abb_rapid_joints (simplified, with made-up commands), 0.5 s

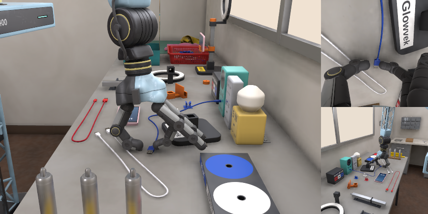R joints 14 47 -5 123 10 1 -29, 588 -182 7, 14 -10 -99, 99 5 13, 22, tips 0 -24 158, 30 123 159, 0 22 160, -30 124 157. Torso joints 577. Camera 722 -829 351, -15 93 -34, 99 16 1
MoveAbsJ [13.6,47.0,-4.5,123.4,9.8,0.6,-29.0], v10, fine, tool0;
g_MoveTo 21.8;
Set_thumb [0.0,-23.5,157.6];
Set_index [30.3,123.0,158.6];
Set_middle [0.0,21.6,160.1];
Set_ring [-30.3,124.3,157.2];
Set_torso [577.4];

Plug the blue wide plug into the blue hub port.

MoveAbsJ [9.1,47.2,-7.6,122.9,12.6,1.1,-25.9], v40, fine, tool0;
g_MoveTo 17.9;
Set_thumb [0.0,-21.5,157.6];
Set_index [30.3,124.8,157.4];
Set_middle [0.0,19.6,159.1];
Set_ring [-30.3,124.2,157.4];
